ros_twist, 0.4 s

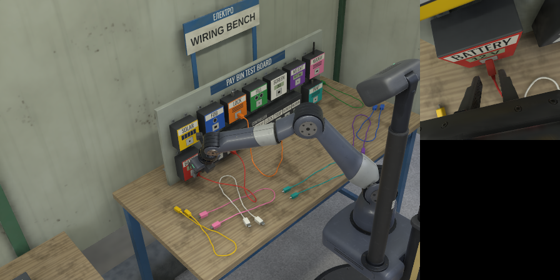R 592 393 79, 50 2 -87, 3 -100 0, 31. Base. Camera -602 1150 1242, 67 -46 -58, -62 -78 -8

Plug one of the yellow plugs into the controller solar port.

twist: {linear: {x: -0.142, y: 0.164, z: 0.044}, angular: {x: 0.00, y: 0.00, z: 0.20}}
gripper: {position: 0.031}
cmd_vel: {linear: {x: 0.000, y: 0.000}, angular: {z: 0.000}}
